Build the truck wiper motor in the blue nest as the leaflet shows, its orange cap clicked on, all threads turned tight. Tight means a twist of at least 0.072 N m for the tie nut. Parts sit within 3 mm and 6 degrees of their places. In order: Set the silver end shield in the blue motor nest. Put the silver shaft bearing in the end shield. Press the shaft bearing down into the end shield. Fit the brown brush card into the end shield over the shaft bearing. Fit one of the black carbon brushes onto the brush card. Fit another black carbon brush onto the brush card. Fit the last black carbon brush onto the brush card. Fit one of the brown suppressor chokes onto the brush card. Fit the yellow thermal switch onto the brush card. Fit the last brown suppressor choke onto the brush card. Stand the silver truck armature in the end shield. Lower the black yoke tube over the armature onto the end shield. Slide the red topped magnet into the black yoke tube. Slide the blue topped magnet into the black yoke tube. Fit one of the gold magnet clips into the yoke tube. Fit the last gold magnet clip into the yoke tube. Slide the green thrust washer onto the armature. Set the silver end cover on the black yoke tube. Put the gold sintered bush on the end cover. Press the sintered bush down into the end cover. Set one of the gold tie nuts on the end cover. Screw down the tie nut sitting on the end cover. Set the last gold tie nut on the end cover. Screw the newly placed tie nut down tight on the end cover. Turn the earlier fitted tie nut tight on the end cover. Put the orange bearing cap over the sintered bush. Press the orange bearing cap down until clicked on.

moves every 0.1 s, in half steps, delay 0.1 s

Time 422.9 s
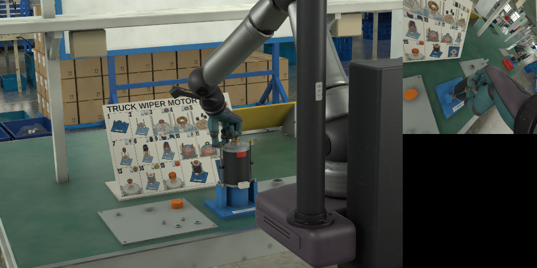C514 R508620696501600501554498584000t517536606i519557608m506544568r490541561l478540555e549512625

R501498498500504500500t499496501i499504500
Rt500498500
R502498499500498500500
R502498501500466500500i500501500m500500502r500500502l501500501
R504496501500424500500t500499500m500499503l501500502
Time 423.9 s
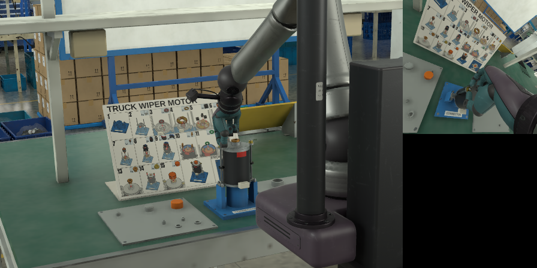C514 R508619696501600501479499598006t517532606i518562608m506543573r490541565l478540559e560508620

R501500502501424502500m500501501
R501498502501426502500
R501496502501428502500e661582583
R502496501501426502500
R501494502501420504500
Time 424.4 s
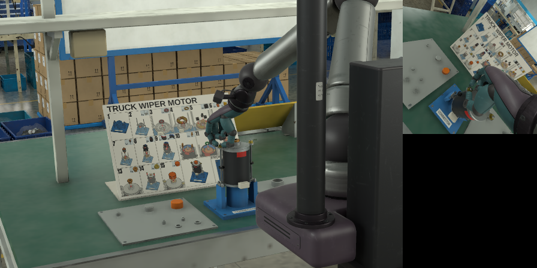C514 R508620696500600501429500570006t517532606i518562608m506544574r490540566l478539560e584516632

R501496502501412504500
R500496500501420504500
R502498499501446502500
R499498496500474500500
hold
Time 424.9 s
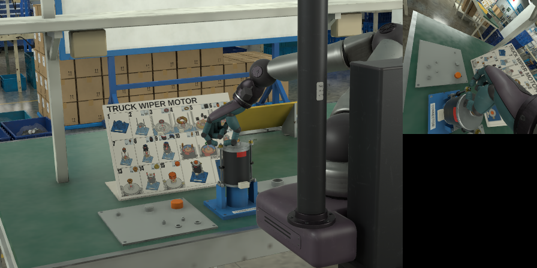C514 R508619697498600501403498523006t517532606i518562608m506544574r490540566l478539560e611546650

hold
hold
hold
R502500499500522500500
R501500498500546500500e472424464
R501500496500562500500
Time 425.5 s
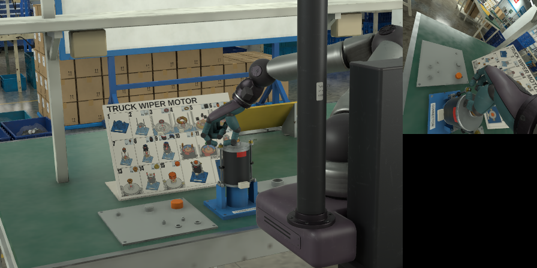C514 R508619696498600500403498525006t517532606i518562608m506544574r490540566l478539560e610546650

R501498496500562500500
R501498498502544499500
R502500499
R502502499
Rt501504501i501494500
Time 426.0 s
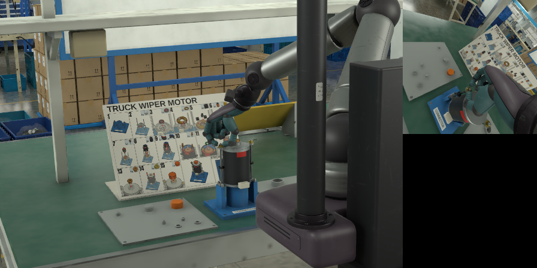C514 R508619696499600501419498559006t517532606i518562608m506544574r490540566l478539560e598526640

hold
Rt500504500i500494499
Rt500501499i500499499
Rt501509494i502489493m500500498r500500499l501501499
Rt503519487i505480485m500500497r500500497l501500497
R501500498500504500500t504526480i507474478m500500497l501500497
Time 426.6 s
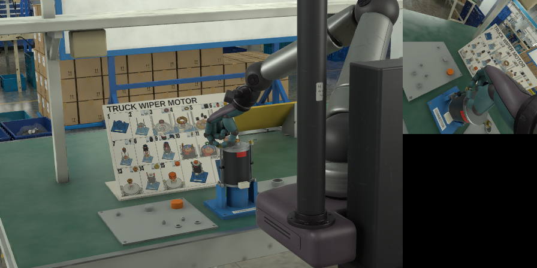C514 R508620696499600501419498559001t518535606i518558608m506544573r490540565l479539559e598526640

R501502496500528500500t504525482i506475480m500500497r500500497l501500497
R503502495500554500500t503522485i505477483m500500497r500500497l501501497
R503502495500572500500t502518489i504480487m500500497r500500497e343406418
R503500495500576500500i504479486m500500497r500500497l500500498
R503500497500578500500t504521486i505477484m500500497r500501497l500500498
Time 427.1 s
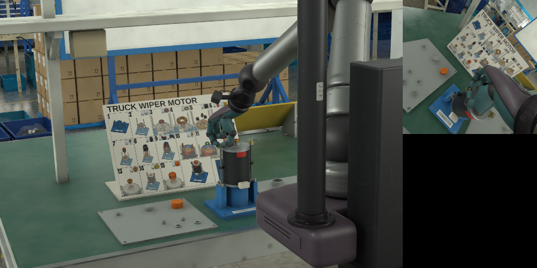C514 R508620696499600501442499581001t516535606i519558608m507544568r490540560l479540554e581514631

R503500497502580499500t506523483i505475481m500500497l500500498e391476450
R503498497502578499500t507526481i506474479m500500497r500501498l500501498
R503498497502566499500t507527479i507473477m500500497
R503498497502556499500m500501498r499501499l500501499
R503498497502550499500r499501499l500501499
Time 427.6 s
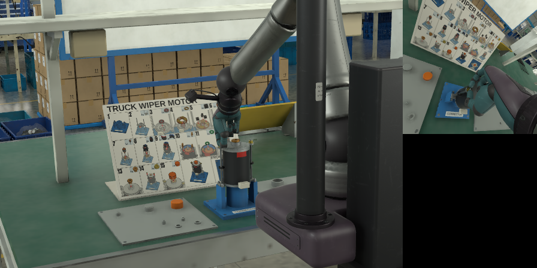C514 R508620696500600501494499600000t515536606i518558609m507544563r490541557l479541552e559509621

R503498497502548499500t506523483i506475481m500501499
R503498497500546500500t505520486i505478484m500501498r500501498l500501498
R501500496500546500500t504516490i504482488
R501500496500546500500t504512492i503485490r500501499l500501499
R501500496500548500500r500502500
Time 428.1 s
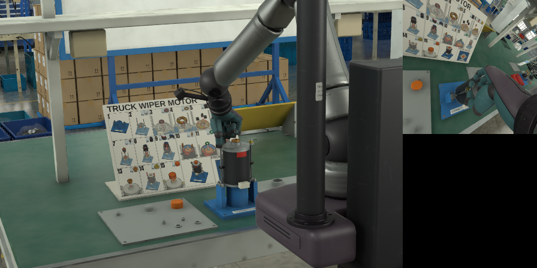C514 R508620696501600502531498595001t516536607i518558609m507546561r490542555l478542550e553510622

R501500496500546500500t504516490i503482488m500500501r500501500l500500501
R501498496500538500500t504519488i504480486
Rt505521486i504478484m500499501
Rt505524483i505476481
R501498498500502500500t506526480i506474478r500500501
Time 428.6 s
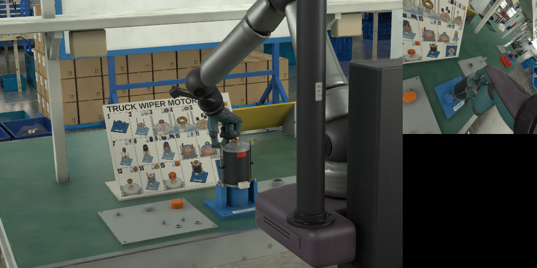C514 R508620695501600502556498583001t516535606i519557609m507545562r490543555l478542550e547513625

Rt506527479i506473477
Ri507473477
hold
hold
Rt503515491i503484490
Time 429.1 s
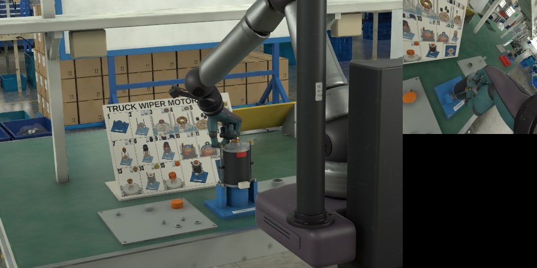C514 R508620695501600502557498582001t516536607i518558609m507545562r490543556l478542551e547513625

Rt500499500i500499500
R501500496t500498500i500502500
Rt500495501i499505500
Rt500495500i499506499m500499503r500499502l500499501
Rt501497499i499505499m500498507r500500504l501497503
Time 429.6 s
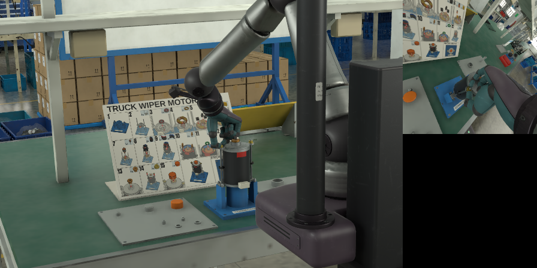C514 R508620695501600502557498582006t516532607i518561609m507545562r490543556l478542551e547513625

Rt501500499m500498507r500499504l501498506
Ri500499500m500500506l501498505
Rm500501505r500497504l500500502
R502496499r500498505l500500502
R502494499
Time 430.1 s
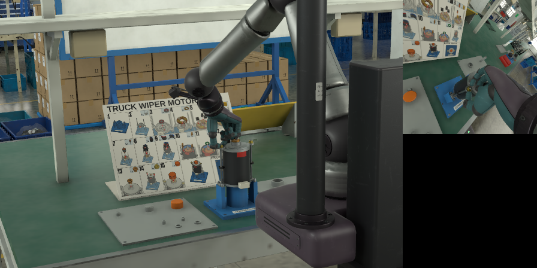C514 R508620695501600502557498582007t517531606i518563608m507543572r490540562l478539556e547513625

Rm500500501l501499502
Rr500500501l501500502
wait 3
R504498499
R506498500
hold
